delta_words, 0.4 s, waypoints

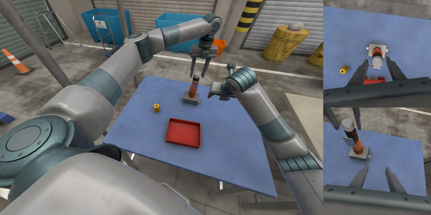R 298 459 464, 13 83 55, 97 0 -23, 57. L 216 419 615, 0 100 -1, 100 0 -3, 60. Base. Camera 648, 0 76 64, 100 0 0

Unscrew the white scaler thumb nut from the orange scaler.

L down 1 tipaway 0 close 36 B500500500
